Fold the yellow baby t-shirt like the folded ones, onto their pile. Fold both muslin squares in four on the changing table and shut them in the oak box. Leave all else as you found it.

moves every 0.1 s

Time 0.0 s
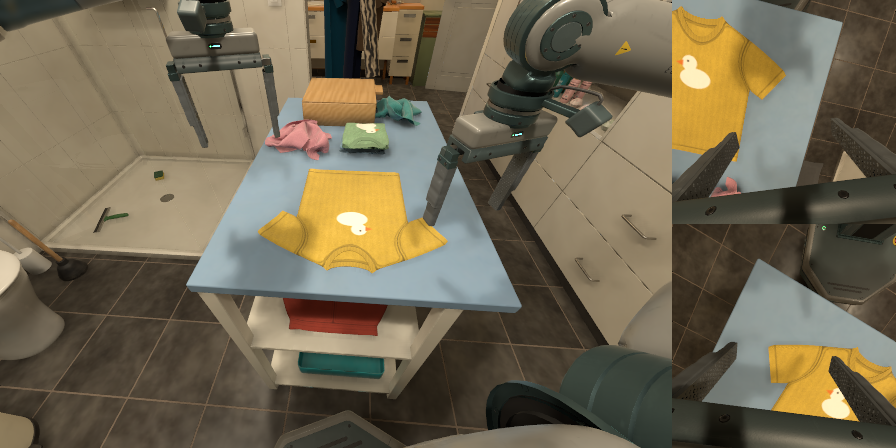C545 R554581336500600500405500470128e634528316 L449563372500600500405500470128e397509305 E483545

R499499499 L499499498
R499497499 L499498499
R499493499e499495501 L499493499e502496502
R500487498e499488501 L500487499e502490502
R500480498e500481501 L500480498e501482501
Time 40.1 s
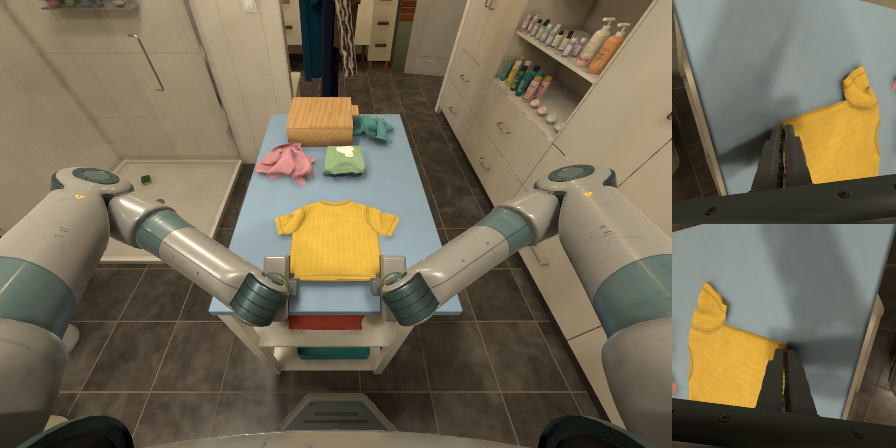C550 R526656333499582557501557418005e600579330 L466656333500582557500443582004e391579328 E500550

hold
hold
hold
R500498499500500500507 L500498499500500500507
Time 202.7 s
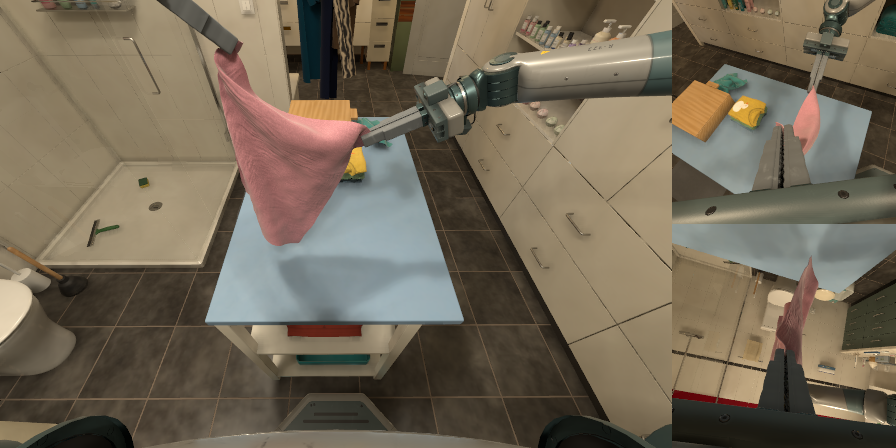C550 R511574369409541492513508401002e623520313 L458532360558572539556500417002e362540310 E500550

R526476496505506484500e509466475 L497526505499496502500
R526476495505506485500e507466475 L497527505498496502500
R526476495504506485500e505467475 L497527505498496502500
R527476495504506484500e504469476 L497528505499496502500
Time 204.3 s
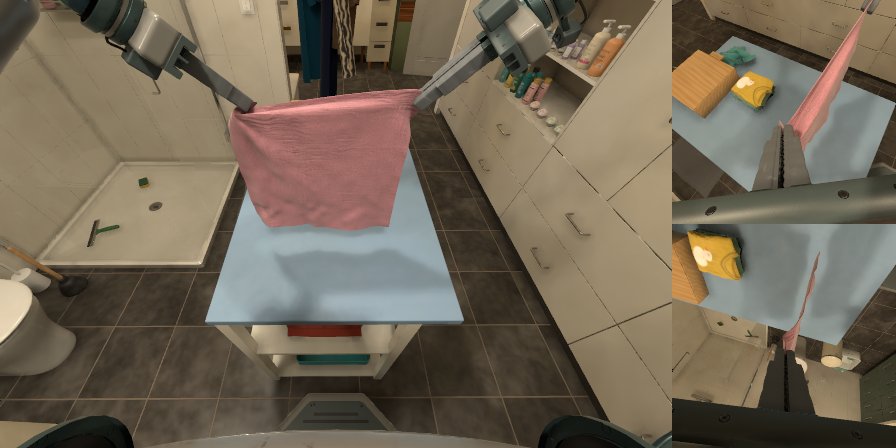C550 R532555366436576513501517402002e628494291 L456555366549576542565500424002e359551308 E500550

hold
hold
hold
hold
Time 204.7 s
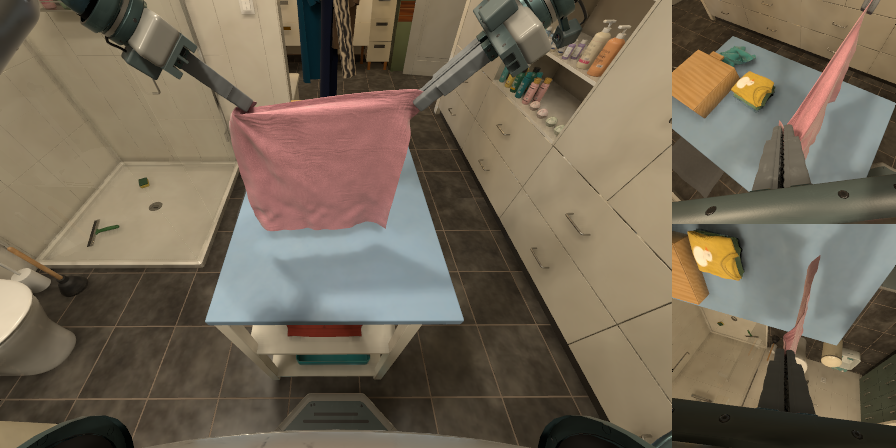C550 R532555366436576513501517402002e628494291 L456555366549576542565500424002e359551308 E500550

hold
hold
hold
hold
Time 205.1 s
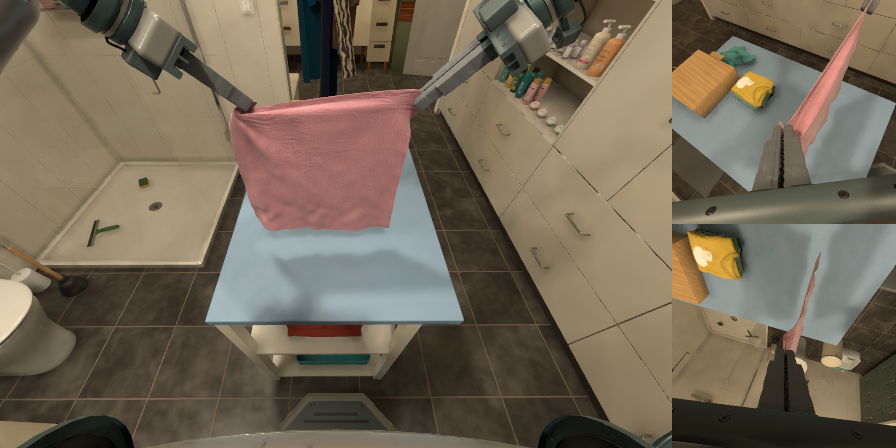C550 R532555366436576513501517402002e628494291 L456555366549576542565500424002e359551308 E500550

hold
hold
hold
hold
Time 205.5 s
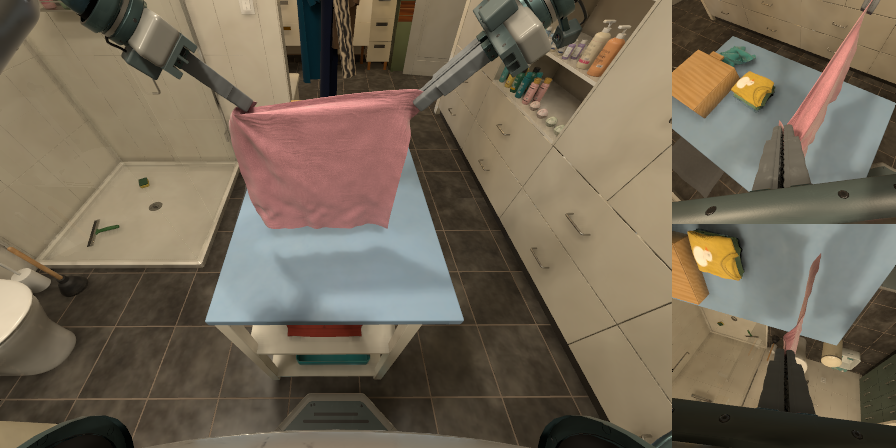C550 R532555366436576513501517402002e628494291 L456555366549576542565500424002e359551308 E500550

hold
hold
hold
hold
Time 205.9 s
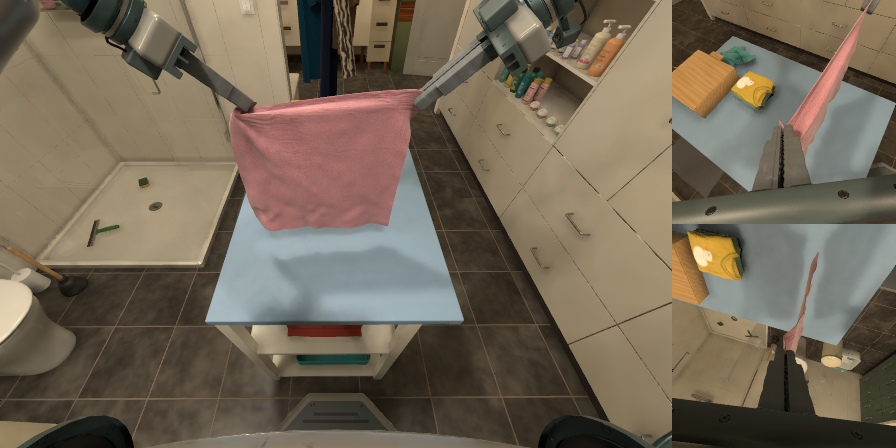C550 R532555366436576513501517402002e628494291 L456555366549576542565500424002e359551308 E500550

hold
hold
hold
hold
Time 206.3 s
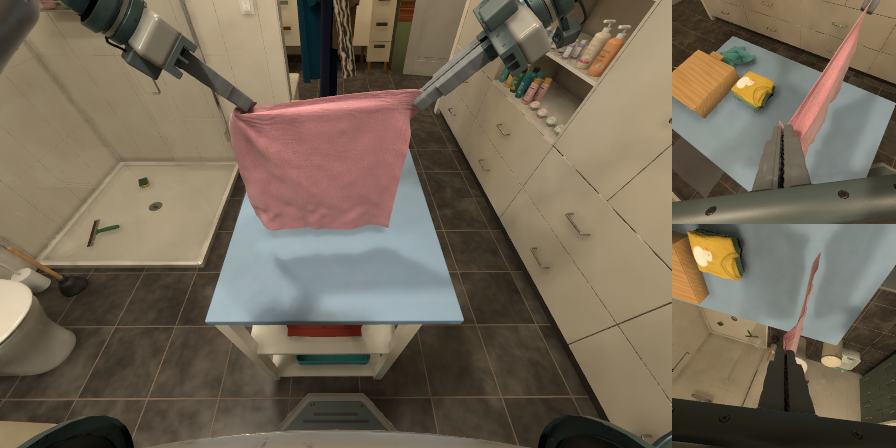C550 R532555366436576513501517402002e628494291 L456555366549576542565500424002e359551308 E500550

hold
hold
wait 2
L498499499496494498500
L499499499492488496500
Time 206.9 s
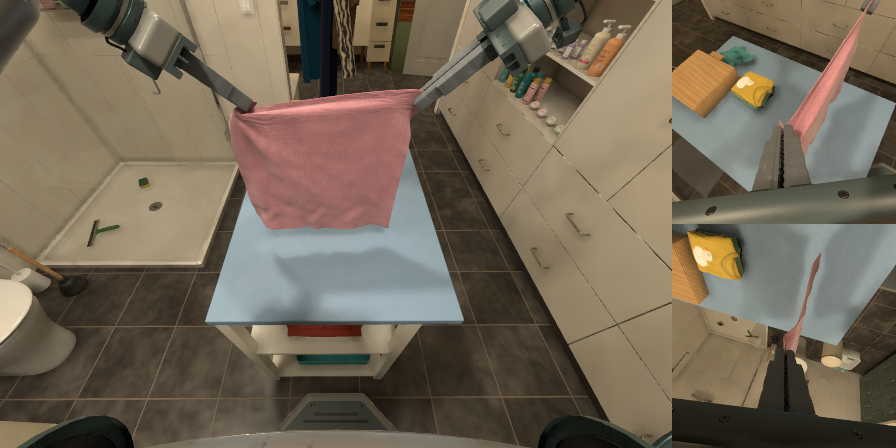C550 R532555366436576513501517402002e628494291 L456555366549576542566499425002e359551308 E500550

L499499499488483494500
L499498499487482494500
L499498499486481493500
L500498499486481493500
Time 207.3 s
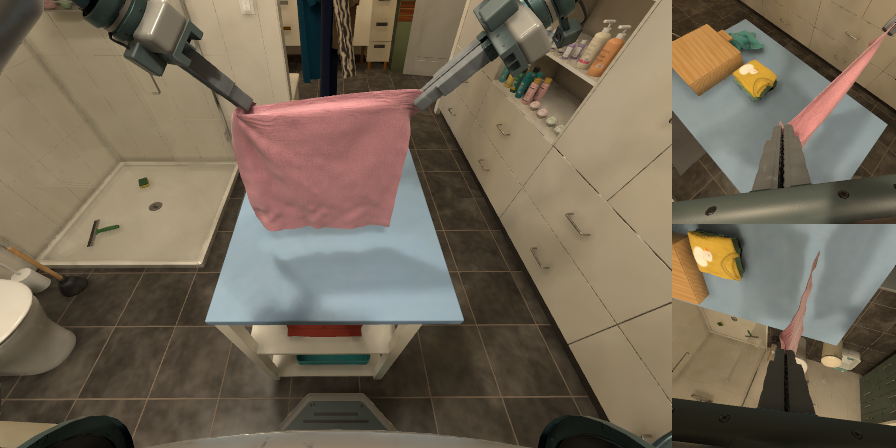C550 R532555366436576513501517402002e628494291 L456555366547579540578483440002e360549310 E500550

L500498498486481493500
L500499498487482493500
L500499498487482493500
L501499499487482493500
